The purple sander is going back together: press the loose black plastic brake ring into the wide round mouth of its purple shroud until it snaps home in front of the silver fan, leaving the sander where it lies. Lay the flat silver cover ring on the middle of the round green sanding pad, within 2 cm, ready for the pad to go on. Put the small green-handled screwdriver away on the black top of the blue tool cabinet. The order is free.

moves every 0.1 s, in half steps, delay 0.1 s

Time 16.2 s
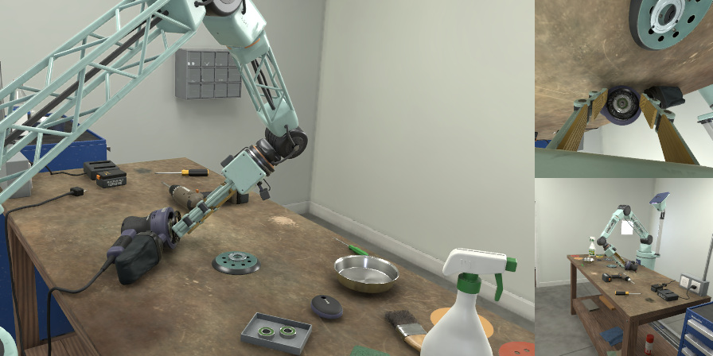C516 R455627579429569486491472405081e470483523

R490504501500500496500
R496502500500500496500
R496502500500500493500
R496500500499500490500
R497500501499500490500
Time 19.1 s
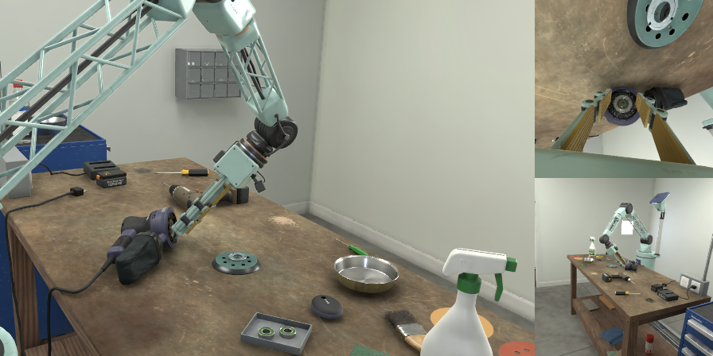C516 R455626579436576486488473405055e465477522

hold
R494502501
R490502501
R490502501
R493500500
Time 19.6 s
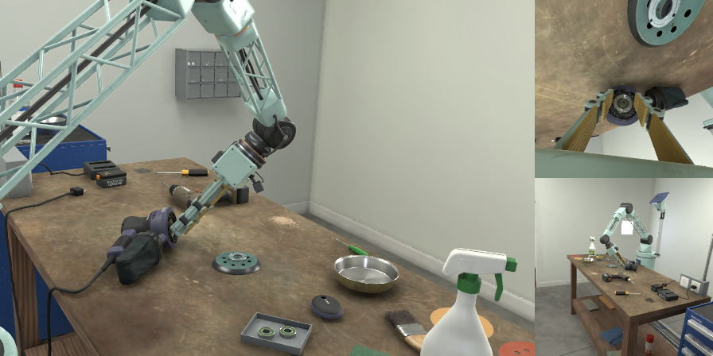C516 R454627579436576486488472405053e464477522

hold
R496500500
R494502501
R494502501
hold
hold
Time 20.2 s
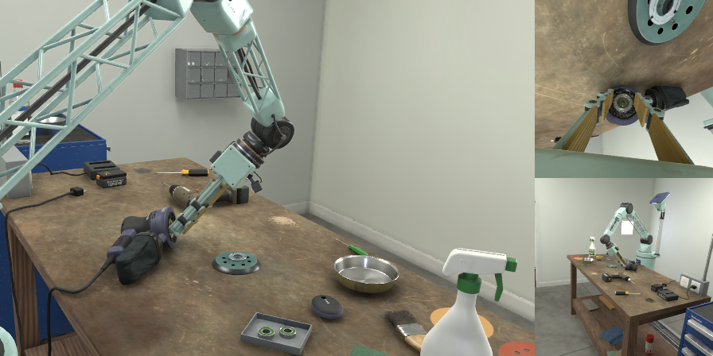C516 R453627579436576486488472405053e463477523

hold
R500500500
R506500499498502499500
R515496498495510497500
R525492497490520496500
R534488498482534495500
R540486499473546495500
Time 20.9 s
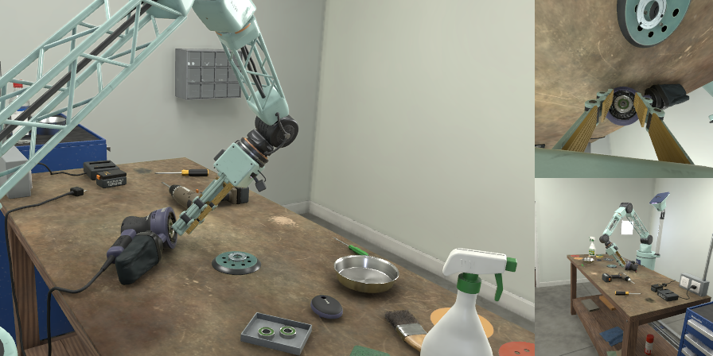C516 R457626579436576489477467408053e465476521

R548486499467556493500
R555486499465562492500
R564488503467564493500
R569488503467564496487
R577492501469566497500
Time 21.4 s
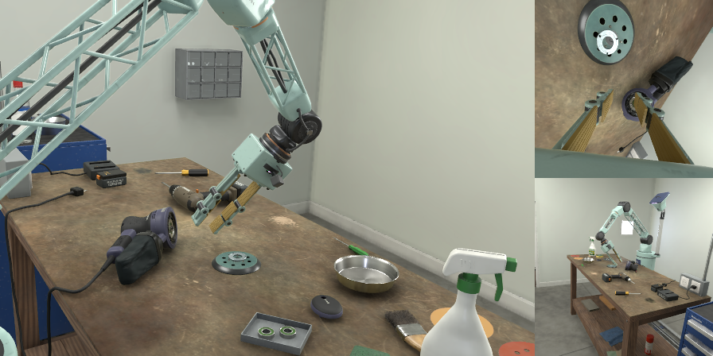C516 R474622579438578501429444456053e474473512

R583492503469566497500
R587492505471566498500
R591494505469566500500
R595494503471568501500
R597496507473568502500
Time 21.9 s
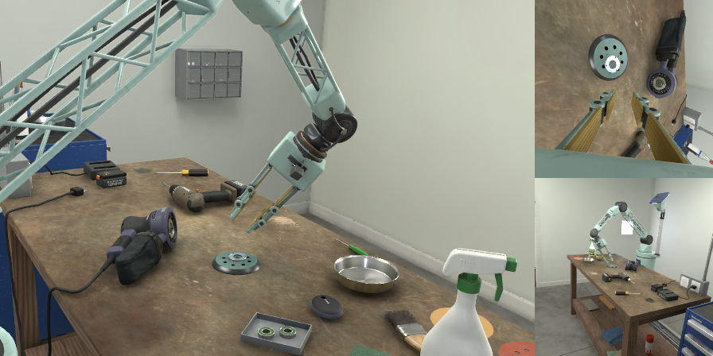C516 R496620580442580514421441517040e482474505

R597498507475568506500
R599500508475568506500
R598500505477568507500
R597500507477568509500
R597504507479570511500
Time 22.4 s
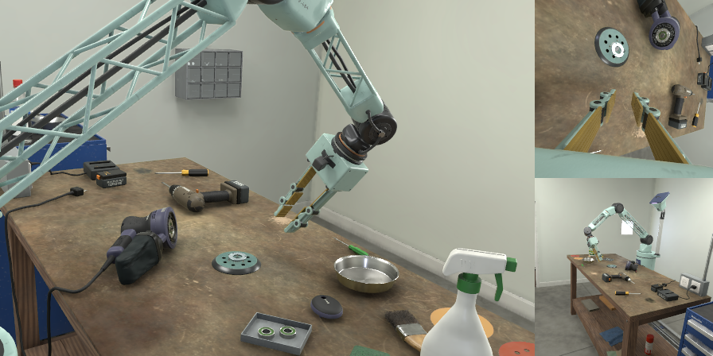C516 R523619581450582528457448574040e493477497

R595506507478570512500
R588504506480568513500
R586508509480568516500
R578510507482570517500
R574510506481568519500
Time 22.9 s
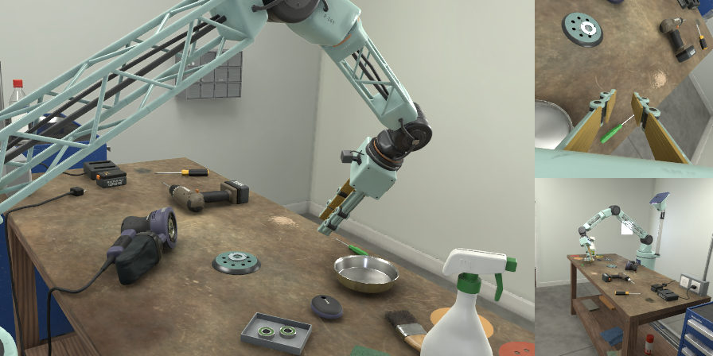C516 R549620583460583540520466592040e503484492

R562510506482568522500
R555516506482566522500
R543512503484560521500
R532512501487554520500
R521510501490540515500
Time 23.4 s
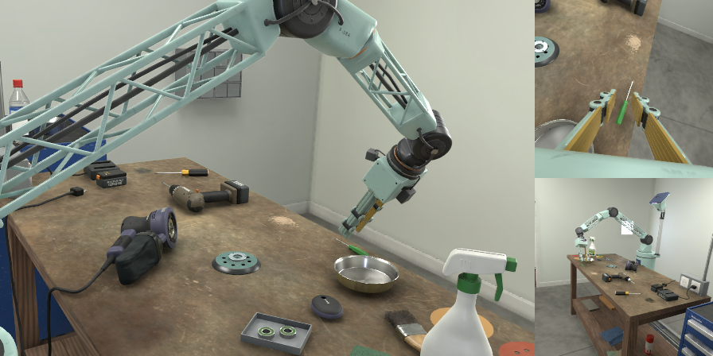C516 R564624584468582547575492566040e509490489

R511506502495524508500
R506504502498512503500
hold
R500500500
hold
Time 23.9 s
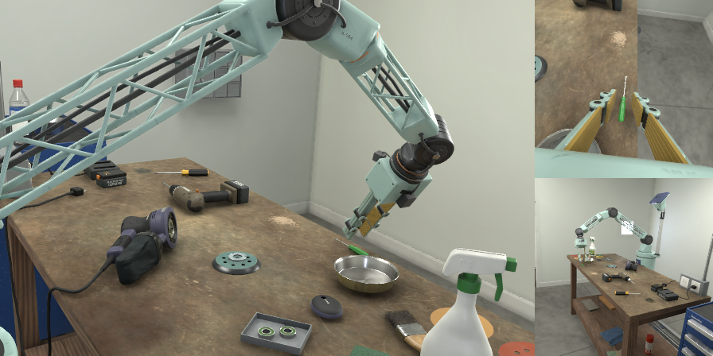C516 R567625584470582549585500552040e510491489

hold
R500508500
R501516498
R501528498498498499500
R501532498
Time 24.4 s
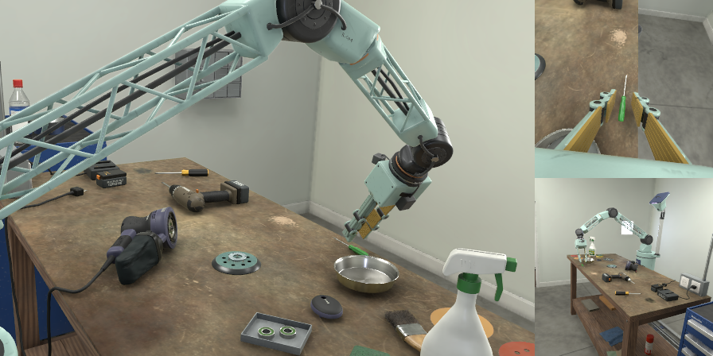C516 R567627584470582548585500553040e510491489

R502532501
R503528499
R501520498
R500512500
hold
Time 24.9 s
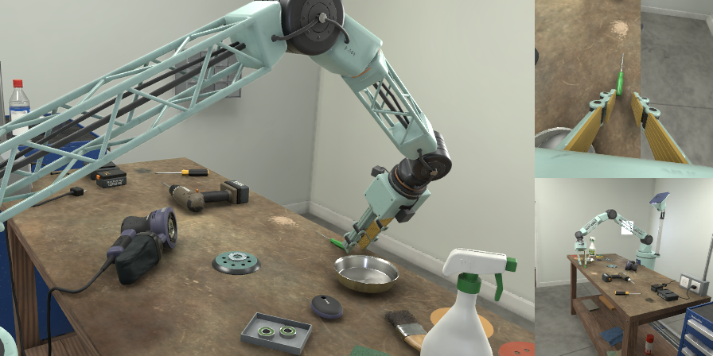C516 R567635584470583548584500554040e512496490

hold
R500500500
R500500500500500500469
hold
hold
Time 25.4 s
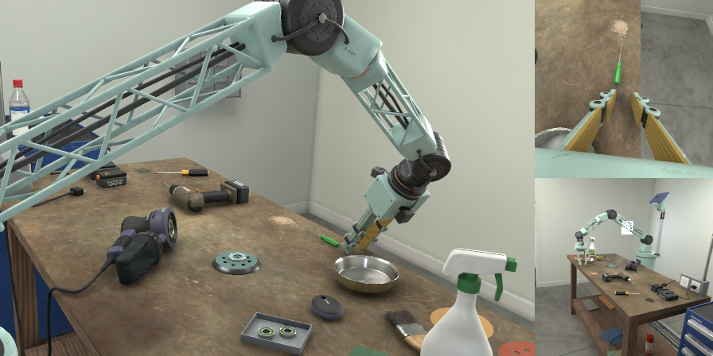C516 R567635584470583548585500553039e512496490

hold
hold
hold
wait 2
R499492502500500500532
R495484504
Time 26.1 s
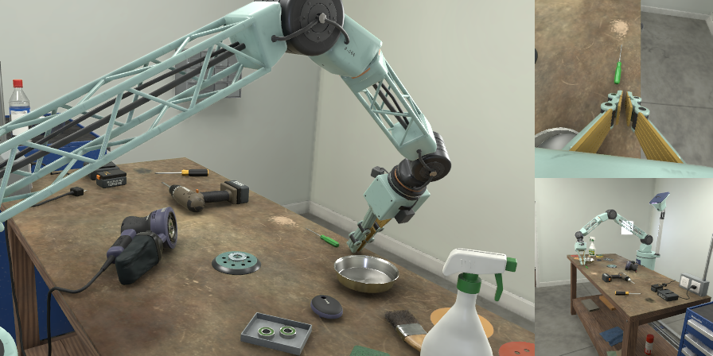C516 R567635584470583548585500553009e512497490

R485474512502500501500
R477470521503500502500
R463472533507498504500
R453476541510498506500
R450482546512498507500
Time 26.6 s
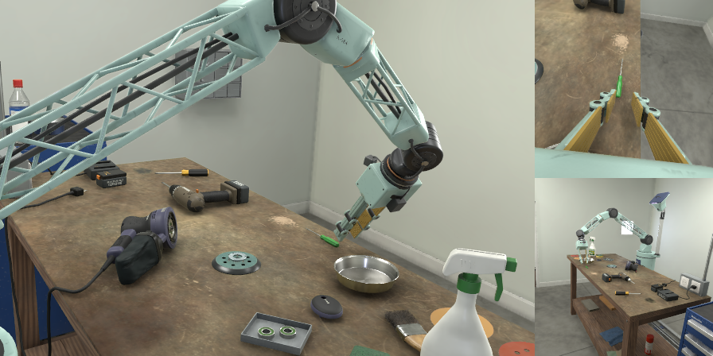C516 R560628590468580551584499554041e509492492

R453488541511498509500
R464494531509498508500
R477496521508498505500
R489496510
hold
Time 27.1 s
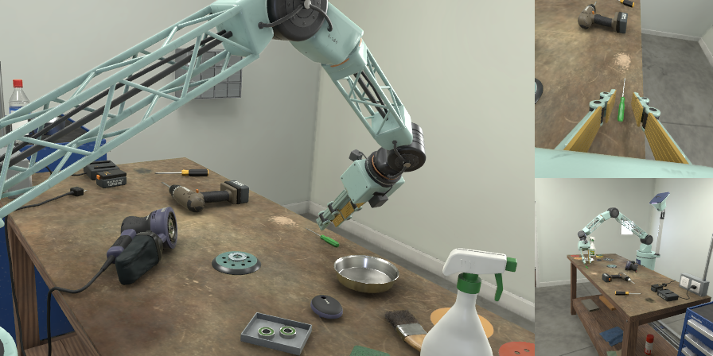C516 R550625599464574556584499555040e506491495

hold
hold
hold
R500508500
R500516500
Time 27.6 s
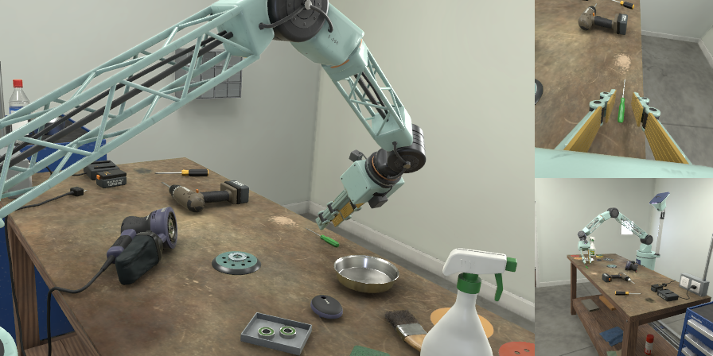C516 R550625599463574557584499555041e506492495

R500528500499498502500
R501534498
R503534499
R500528500
R500518500
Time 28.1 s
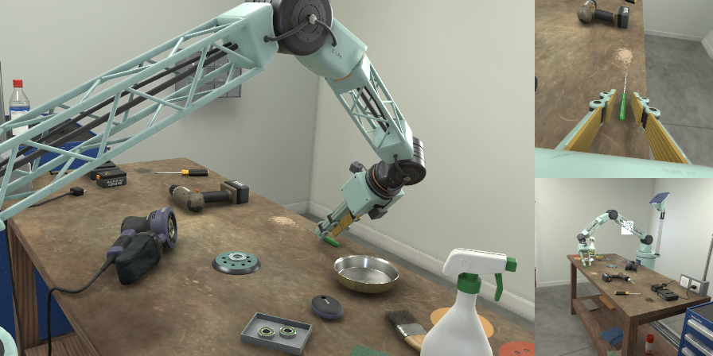C516 R550633599462574556583501556040e508497497

R500512500
hold
hold
hold
R500500500500500500469
hold
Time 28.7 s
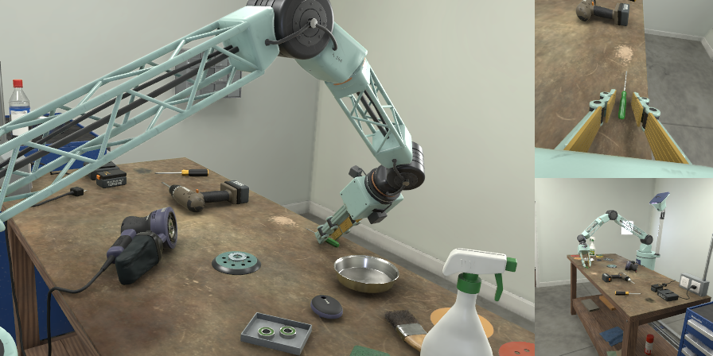C516 R550635599462574556583500556041e509499497

hold
hold
hold
hold
hold
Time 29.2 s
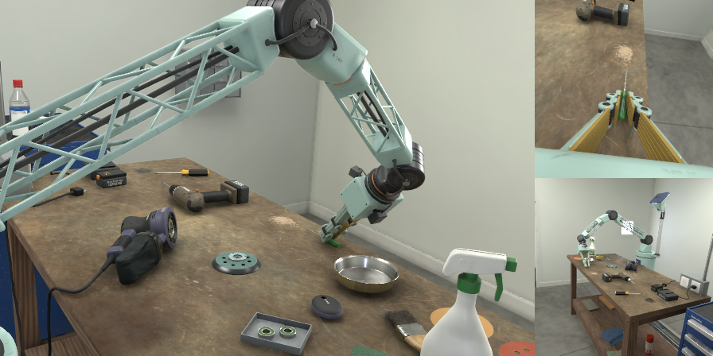C516 R550635599462574556583500556014e509499497

R500500500500500500494
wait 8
R498488503
R495472508500502500500
R488450519500506500500
R481436530498508499500
R472428544498512499500
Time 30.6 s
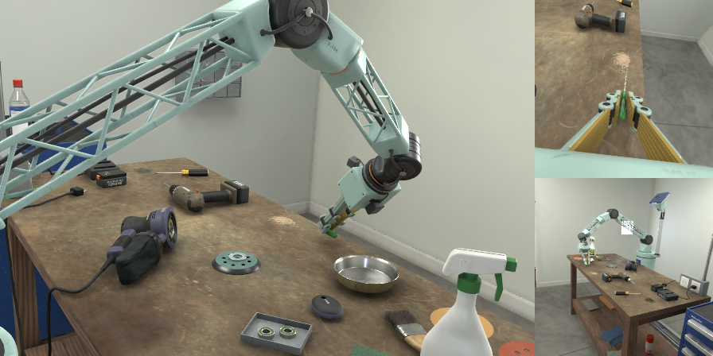C516 R549628602464573558585500553014e507494497

R465430559500514500500
R460438567500516500500
R456446574500516500500
R453452579503514499500
R452458581503514499500
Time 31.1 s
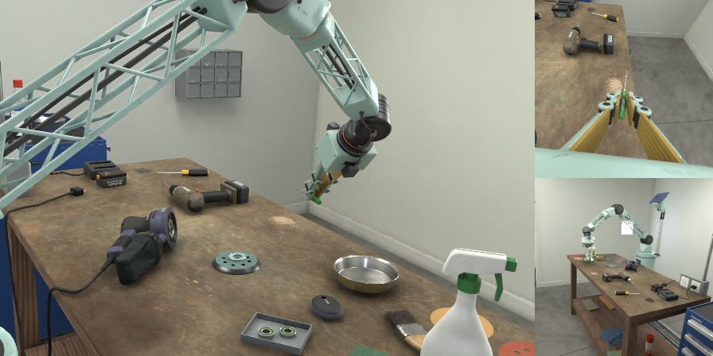C516 R538610619472574561591501541014e492481501

R451464582503514499500
R450468584501514498500
R450474584501516498500
R450480584503516499500
R453484579503516499500
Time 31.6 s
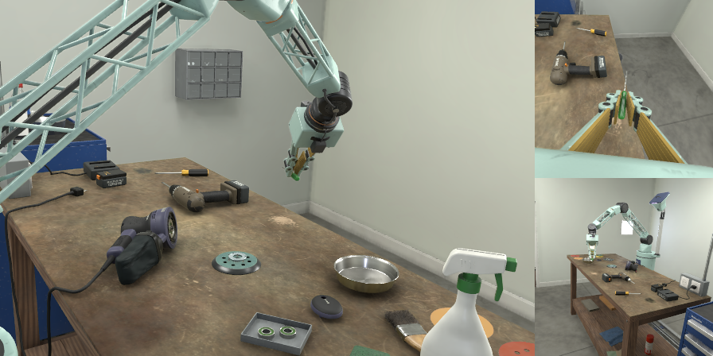C516 R524602643481574564596501528014e478476511

R456488569503514499500
R468492551503510499500
R483496532503508499500
R491498514
hold
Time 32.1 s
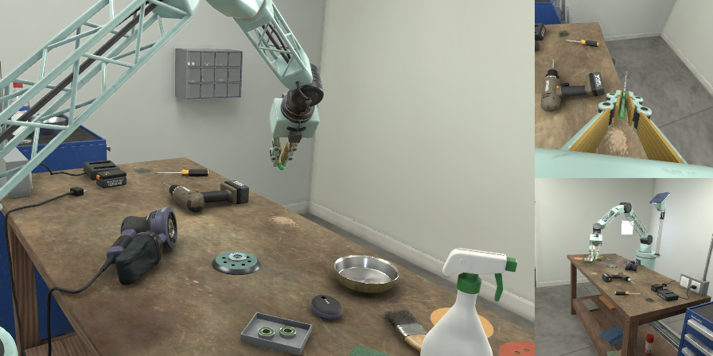C516 R515599657487574566598500519014e468476518

hold
hold
R502500501
B500504502
B500511506
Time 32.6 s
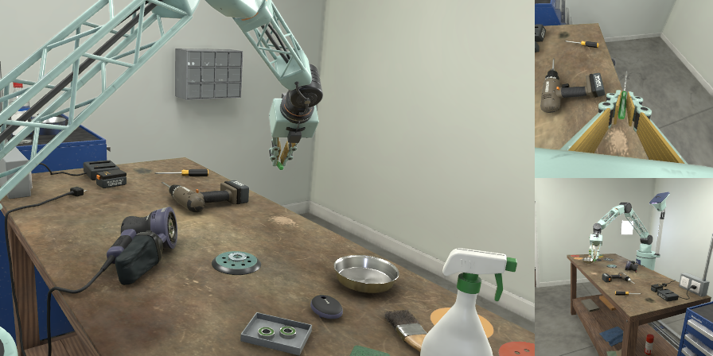C516 R515599657487573567598500519014e468476518

B500519510
B500527514
B500535517
B501542520
R499502502498500499500 B502547524
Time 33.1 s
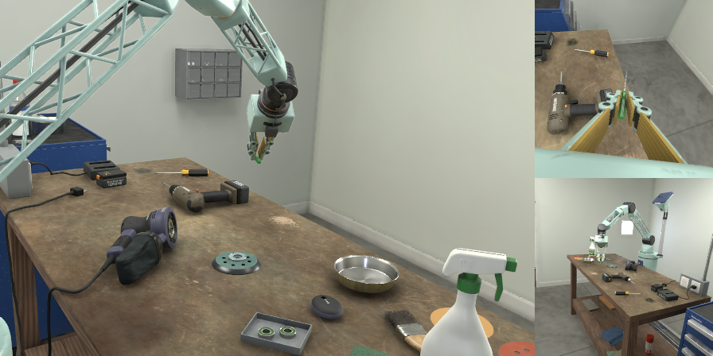C516 R494599675484573566597500524014e456476531

R500502500 B503552527
B504557529
B505561530
B508564532
B510565533
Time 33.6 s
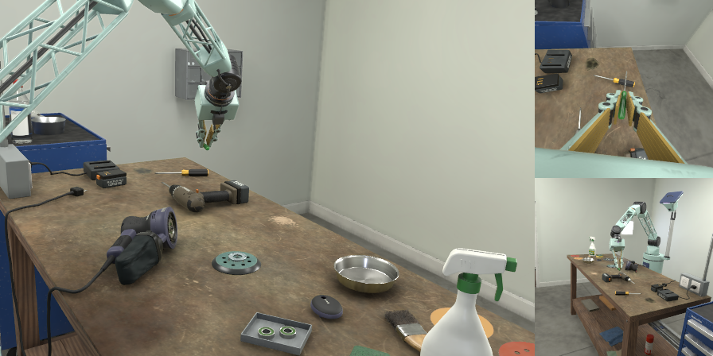C516 R448599712477574563594500534014e426476564

B511566534
B512566534
B514564533
B516562532
B516559531
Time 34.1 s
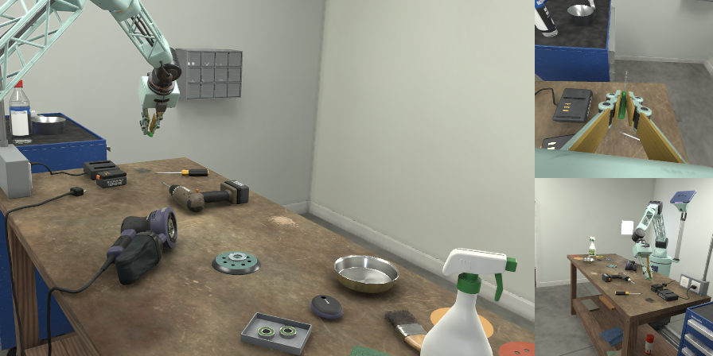C516 R391599751470574560589500546014e389476601

B517555529
B517549526
B515544523
B514538521
B513531518
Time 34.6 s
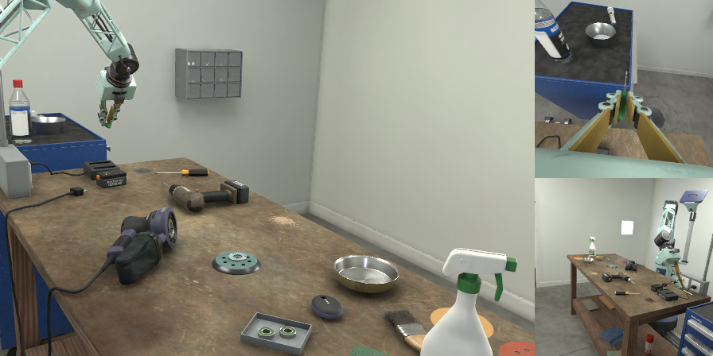C516 R346599779464574556584500555014e357476631

B510524513
B507517509
B504510506
hold
hold
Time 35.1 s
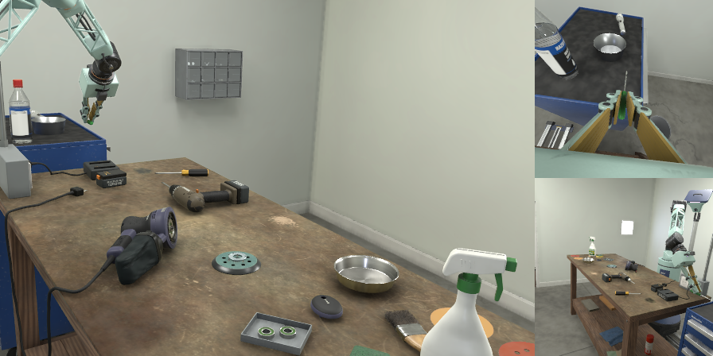C516 R328599789461574555581500558014e343476643

hold
hold
hold
hold
R495504511
R488508523
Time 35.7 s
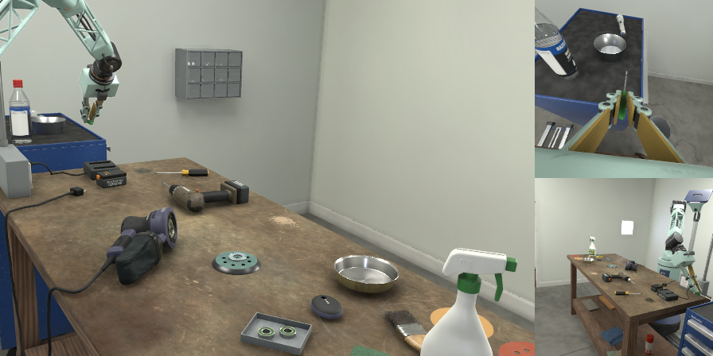C516 R328599789461574555581500558014e343477644

R479518541
R471526557502502501500
R466538569
R465546570
R471550562506504502500
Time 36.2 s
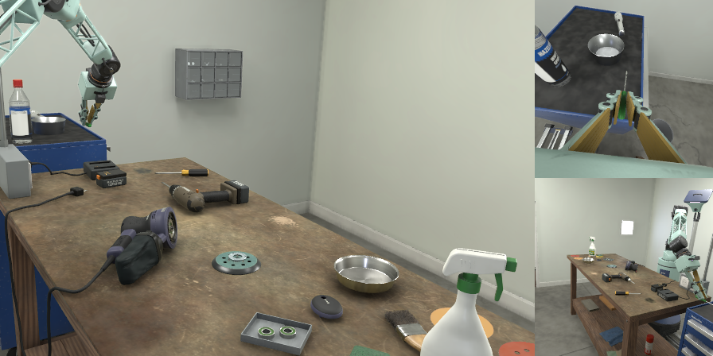C516 R322605801461575553581501558014e340489652

R476552549
R484544530
R492536516
R498524506503502499500
R500516500
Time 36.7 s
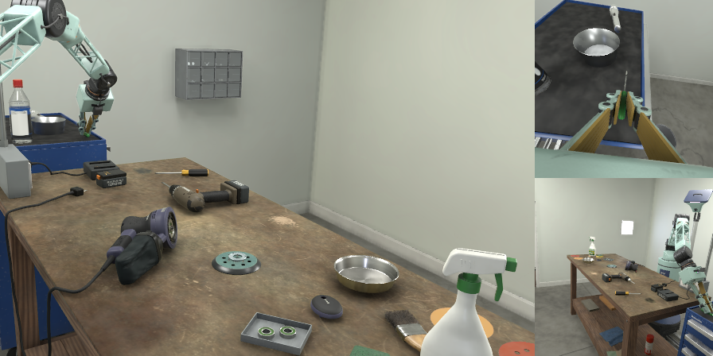C516 R317618812461574555582500557014e337504660

R501510498
R500504500
hold
R500502500
hold
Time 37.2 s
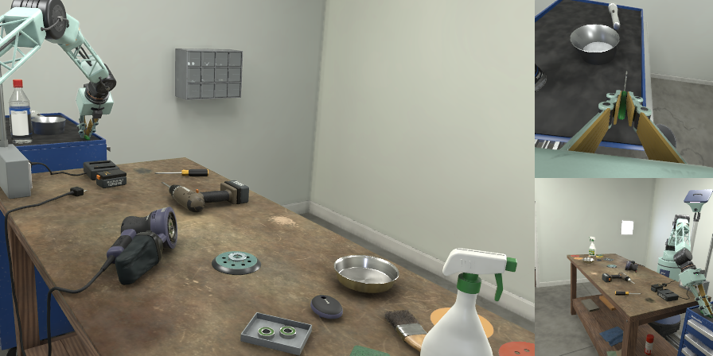C516 R317620813462574556583500557014e337505661

hold
R500502500500500500519
hold
hold
hold
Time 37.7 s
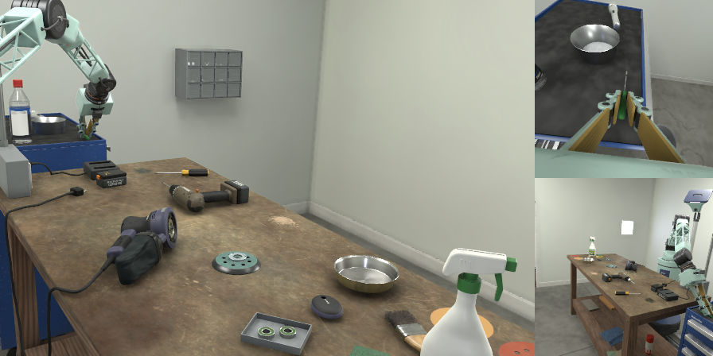C516 R317621813462573556582500557022e337505661

hold
hold
R500496500
R501488498
R504472493
R507454488
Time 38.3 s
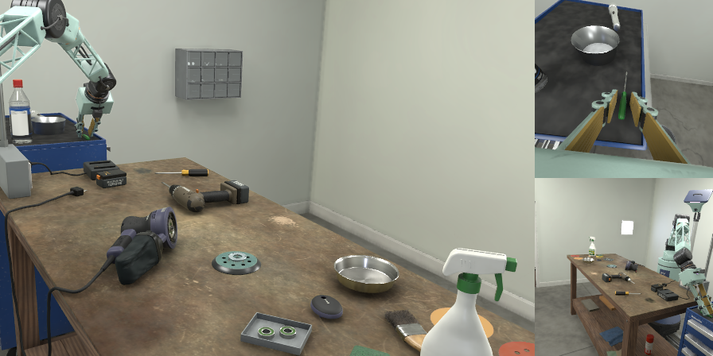C516 R317619812462573556582500557034e337504660

R514436481498500499526
R521424471
R526420462
R528424459
R522438464
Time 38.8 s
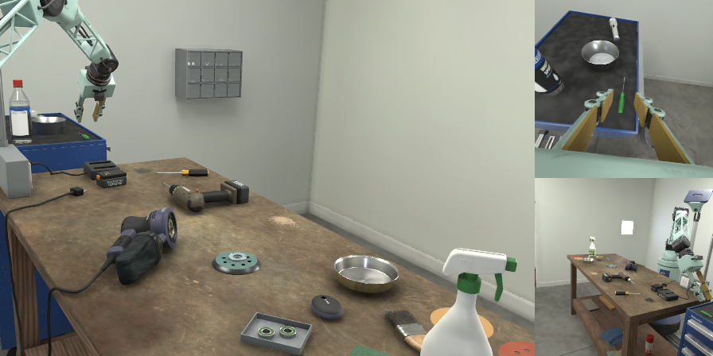C516 R323600805462573557583499556060e339489653

R516456475
R509478486
hold
hold
hold
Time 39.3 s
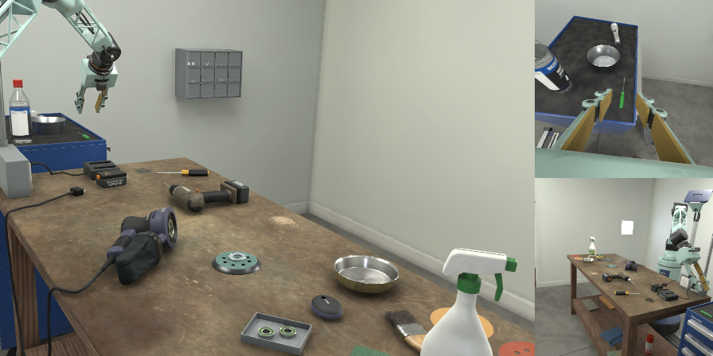C516 R326592800462574556583500556060e341480647

hold
R500500500
hold
hold
hold
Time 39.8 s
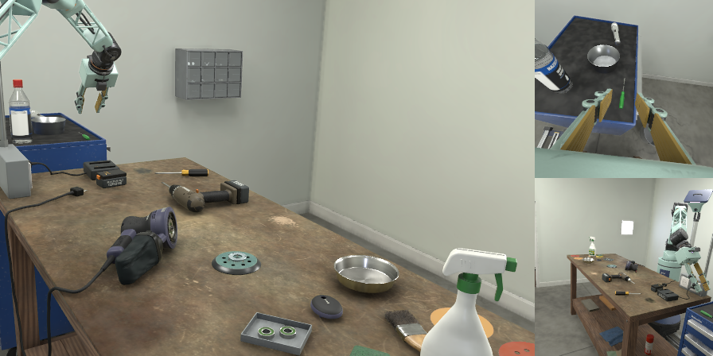C516 R326592800462574556583500556060e341480647

hold
hold
hold
hold
hold
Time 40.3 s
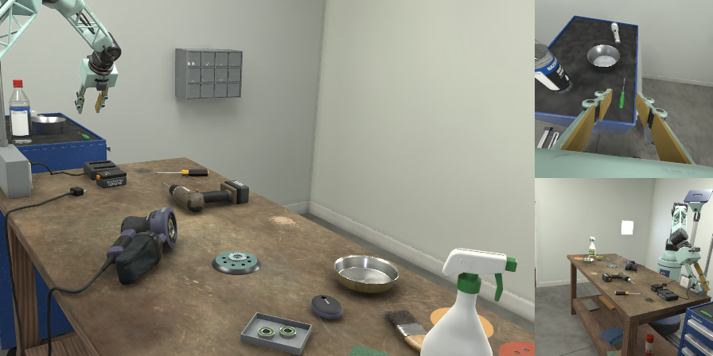C516 R326592800462574556583500556060e341480647

done
